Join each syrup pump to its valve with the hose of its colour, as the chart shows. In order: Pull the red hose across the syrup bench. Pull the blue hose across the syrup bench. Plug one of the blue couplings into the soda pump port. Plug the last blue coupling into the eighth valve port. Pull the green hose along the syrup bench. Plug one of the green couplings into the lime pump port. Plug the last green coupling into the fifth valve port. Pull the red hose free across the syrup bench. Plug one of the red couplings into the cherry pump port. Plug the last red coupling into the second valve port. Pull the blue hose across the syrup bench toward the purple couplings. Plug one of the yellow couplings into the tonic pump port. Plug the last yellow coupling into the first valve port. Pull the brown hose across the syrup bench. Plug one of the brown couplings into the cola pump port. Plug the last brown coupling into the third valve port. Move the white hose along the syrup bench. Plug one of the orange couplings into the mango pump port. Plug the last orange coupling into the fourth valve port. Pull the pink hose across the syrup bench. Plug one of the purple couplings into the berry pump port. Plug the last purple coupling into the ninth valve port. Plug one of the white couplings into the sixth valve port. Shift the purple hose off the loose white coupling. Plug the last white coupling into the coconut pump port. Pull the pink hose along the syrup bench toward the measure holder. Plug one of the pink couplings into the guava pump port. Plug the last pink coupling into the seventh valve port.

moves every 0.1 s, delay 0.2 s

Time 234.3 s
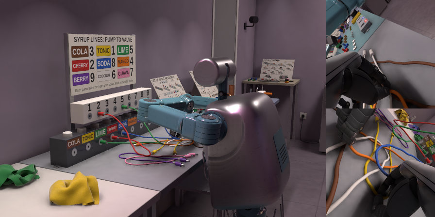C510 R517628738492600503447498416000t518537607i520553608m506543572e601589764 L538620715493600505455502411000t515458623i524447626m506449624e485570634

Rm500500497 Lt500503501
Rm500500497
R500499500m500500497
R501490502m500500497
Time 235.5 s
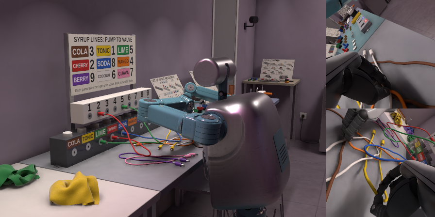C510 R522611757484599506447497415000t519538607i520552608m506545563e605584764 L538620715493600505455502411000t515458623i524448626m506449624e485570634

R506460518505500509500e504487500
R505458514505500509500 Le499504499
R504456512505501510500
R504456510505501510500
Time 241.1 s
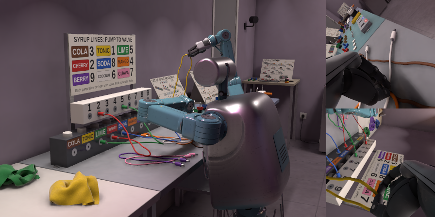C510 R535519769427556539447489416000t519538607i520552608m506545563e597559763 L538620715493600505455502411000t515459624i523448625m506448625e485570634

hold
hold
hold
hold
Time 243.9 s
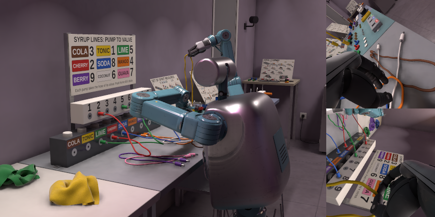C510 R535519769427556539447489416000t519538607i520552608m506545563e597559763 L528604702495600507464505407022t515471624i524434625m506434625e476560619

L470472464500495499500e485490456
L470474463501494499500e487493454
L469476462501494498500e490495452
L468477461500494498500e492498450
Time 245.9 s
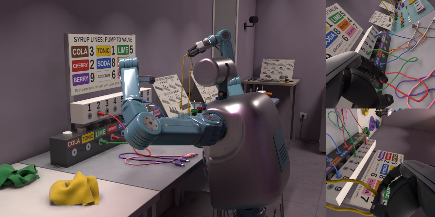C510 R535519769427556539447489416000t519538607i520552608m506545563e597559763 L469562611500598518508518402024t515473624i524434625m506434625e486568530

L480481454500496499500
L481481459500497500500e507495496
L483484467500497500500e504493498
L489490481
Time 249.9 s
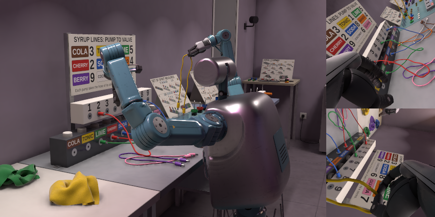C510 R535519769427556539447489416000t519538607i520552608m506545563e597559763 L459552587500598519516519403024t515473624i524434625m506434625e490566526

hold
hold
hold
hold
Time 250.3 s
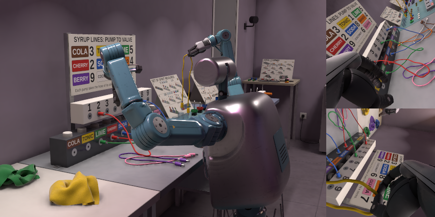C510 R535519769427556539447489416000t519538607i520552608m506545563e597559763 L459552587500598519516519403024t515473624i524434625m506434625e490566526

hold
hold
hold
hold
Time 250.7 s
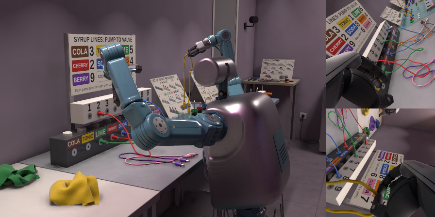C510 R535519769427556539447489416000t519538607i520552608m506545563e597559763 L459552587500598519516519403024t515473624i524434625m506434625e490566526

hold
hold
hold
hold
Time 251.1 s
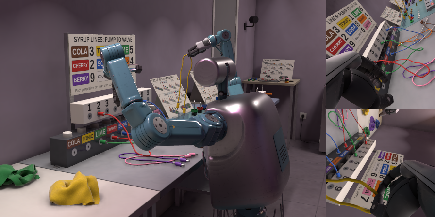C510 R535519769427556539447489416000t519538607i520552608m506545563e597559763 L459552587500598519516519403024t515473624i524434625m506434625e490566526

hold
hold
hold
hold
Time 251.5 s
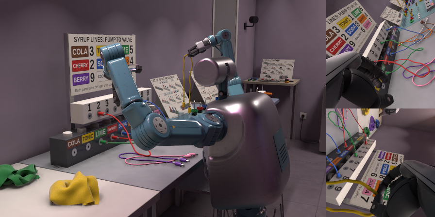C510 R535519769427556539447489416000t519538607i520552608m506545563e597559763 L459552587500598519516519403024t515473624i524434625m506434625e490566526

hold
hold
hold
hold
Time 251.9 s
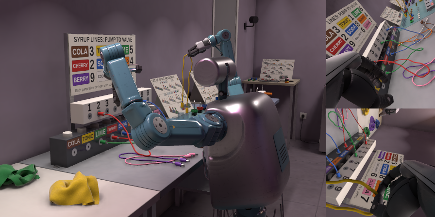C510 R535519769427556539447489416000t519538607i520552608m506545563e597559763 L459552587500598519516519403024t515473624i524434625m506434625e490566526

hold
hold
hold
hold
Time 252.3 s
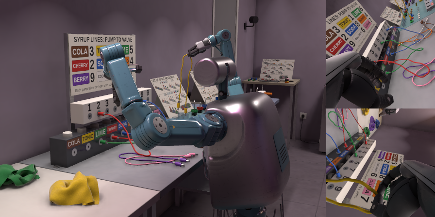C510 R535519769427556539447489416000t519538607i520552608m506545563e597559763 L459552587500598519516519403024t515473624i524434625m506434625e490566526

hold
hold
hold
hold
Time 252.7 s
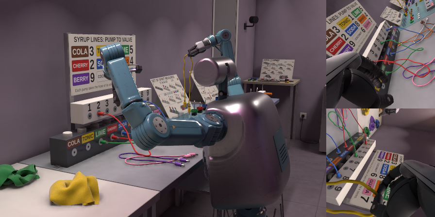C510 R535519769427556539447489416000t519538607i520552608m506545563e597559763 L459552587500598519516519403024t515473624i524434625m506434625e490566526

hold
hold
hold
hold
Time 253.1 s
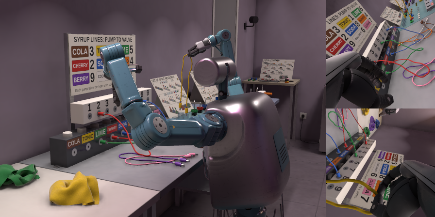C510 R535519769427556539447489416000t519538607i520552608m506545563e597559763 L459552587500598519516519403024t515473624i524434625m506434625e490566526

hold
hold
hold
hold
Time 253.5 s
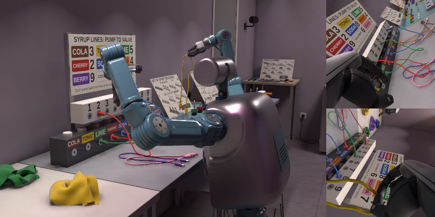C510 R535519769427556539447489416000t519538607i520552608m506545563e597559763 L459552587500598519516519403024t515473624i524434625m506434625e490566526

hold
hold
hold
hold
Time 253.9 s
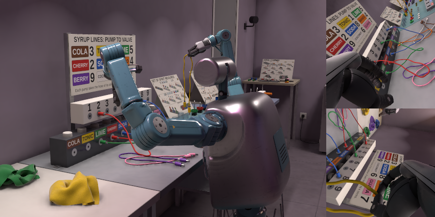C510 R535519769427556539447489416000t519538607i520552608m506545563e597559763 L459552587500598519516519403024t515473624i524434625m506434625e490566526

hold
hold
hold
hold
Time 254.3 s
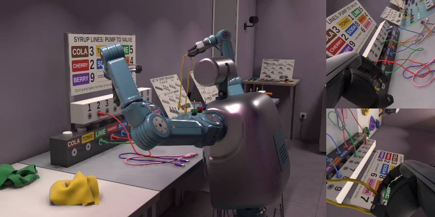C510 R535519769427556539447489416000t519538607i520552608m506545563e597559763 L459552587500598519516519403024t515473624i524434625m506434625e490566526

R487496492495503500500
R474492484489505500500
R467490479487506500500
R468489479486507500500
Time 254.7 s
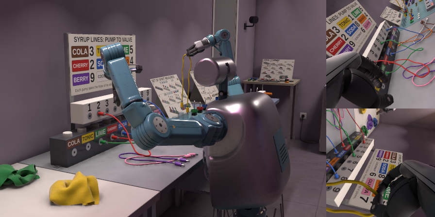C510 R530517766428559538443483419000t519538607i520552608m506545563e594558762 L459552587500598519516519403024t515473624i524434625m506434625e490566526

R468489479486507501500
R468489479486506502500
R468490480486506502500
R468490480487505503500e484493495
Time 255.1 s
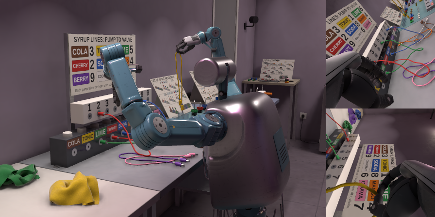C510 R516513757432566531436467431000t519538607i520552608m506545563e585554761 L459552587500598519516519403024t515473624i524434625m506434625e490566526

R469490480487505504500
R470490481487505504500
R470491481488504504500
R470491481488504505500
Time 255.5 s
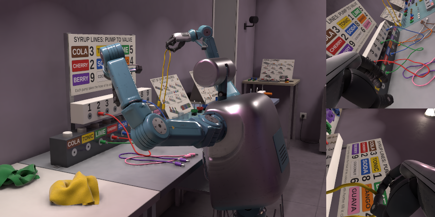C510 R503509748431569524433452444000t519538607i520552608m506545563e578551758 L459552587500598519516519403024t515473624i524434625m506434625e490566526

R470492481488503505500
R471492481489503506500
R471491481489503506500
R471491481490503506500
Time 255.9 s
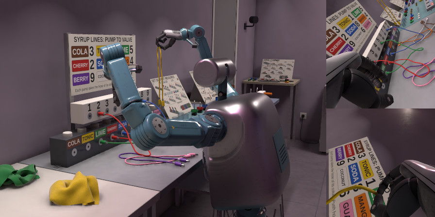C510 R490505739428567515434438457000t519538607i520552608m506545563e570550755 L459552587500598519516519403024t515473624i524434625m506434625e490566526

R471492481490503507500
R471492481490502508500
R472492482491502508500e486499493
R472492482492502508500
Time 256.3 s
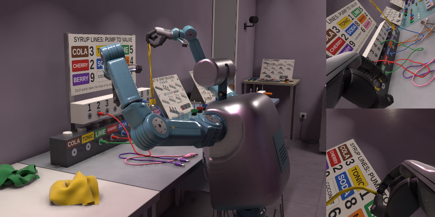C510 R477501731422562508439427470000t518538607i520552608m506545563e562550752 L459552587500598519516519403024t515473624i524434625m506434625e490566526

R473492481492502508500
R472493481492501508500
R471493482493501509500
R472492482493501509500
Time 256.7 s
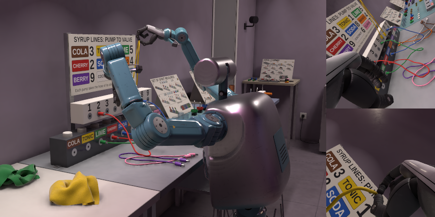C510 R465498722416554503447418481000t518538607i520552608m506545563e555550748 L459552587500598519516519403024t515473624i524434625m506434625e490566526

R473493482494501509500
R475494483495501508500
R485496489497501505500
hold
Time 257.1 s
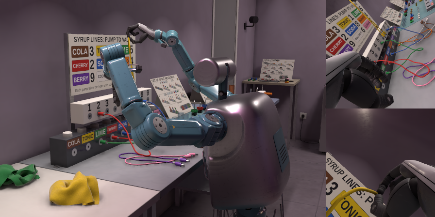C510 R453494715410543500457410490000t518538607i520552608m506545563e546551742 L459552587500598519516519403024t515473624i524434625m506434625e490566526

hold
R500500501500500501500
hold
R500500500
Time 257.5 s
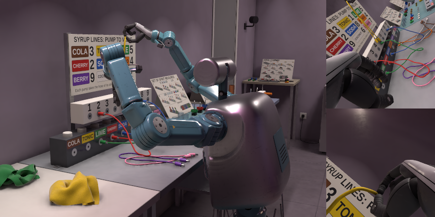C510 R452494714409541500459409491000t518538607i520552608m506545563e545552741 L459552587500598519516519403024t515473624i524434625m506434625e490566526

hold
B499503500
B497510500
B495518500
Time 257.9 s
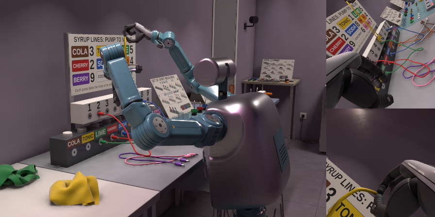C510 R452494714409541500459409491000t518538607i520552608m506545563e545552740 L459552587500598519516519403024t515473624i524434625m506434625e490566526

B493527500
B491536499
B489543499
B487549500
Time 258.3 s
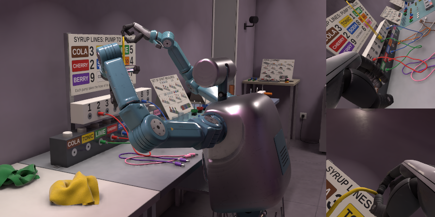C510 R450494702409541500459409491000t518538607i520552608m506545563e543552729 L456552576500598519516519403024t515473624i524434625m506434625e488566514

B486554500
B485559499
B484562499
B483564499
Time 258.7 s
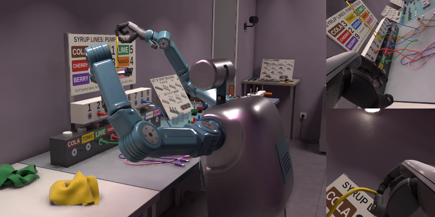C510 R445494678409541500459409491000t518538607i520552608m506545563e538552705 L451552552500598519516519403024t515473624i524434625m506434625e482566490

B482565499
B482566499
B483565500
B484562500
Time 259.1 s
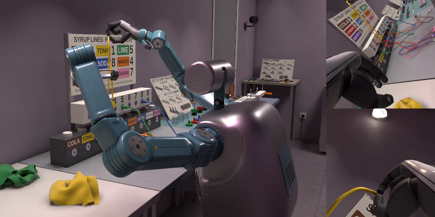C510 R439494649409541500459409491000t518538607i520552608m506545563e532552676 L444552522500598519515519403024t515473624i524434625m506434625e476566461

B485558499
B486553499
B487548500
B489542500
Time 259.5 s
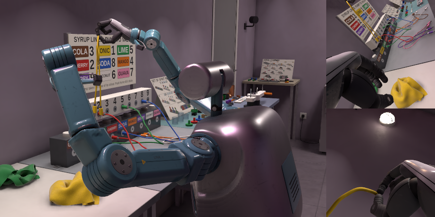C510 R433494623409541501459409491000t518538607i520552608m506545563e526552649 L438552496500598519515519403024t515473624i524434625m506434625e470566435

B491534499
B493526499
B495518500
B498509500
